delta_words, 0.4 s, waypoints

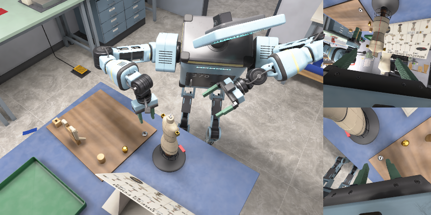R -74 911 704, 5 99 -10, -89 0 -45, 49. L 208 759 660, -83 47 -30, 34 1 -94, 110. Base. Camera 1092, 0 76 65, 100 0 0

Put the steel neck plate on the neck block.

R left 22 down 121 away 21 tipaway 6 tipleft 3 L right 0 tipaway 0 B500500500
